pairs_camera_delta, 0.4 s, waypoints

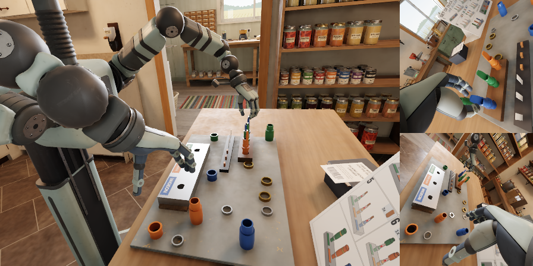R -67 78 396, 7 89 46, 74 -35 58, 81, tips 13 -10 103, 18 89 104, 3 90 105, -11 90 102. L 181 -71 846, 7 89 45, -67 -29 69, 27, tips 13 -20 104, 20 -59 105, 5 -59 105, -8 -34 55. Base. Camera 460, -8 -89 -45

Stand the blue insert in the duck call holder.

R: position x=+0 y=+0 z=+0 | L: position x=+4 y=+40 z=+20 rotation rx=+0.0 ry=-0.2 rz=+0.4 grip=+1 thumb thumb_x=+0 thumb_y=+0 thumb_z=+0 index index_x=-1 index_y=+0 index_z=+0 middle middle_x=+0 middle_y=-1 middle_z=+0 ring ring_x=-1 ring_y=+0 ring_z=+0 | base forward=+1 left=+0 turn_left=+0.0
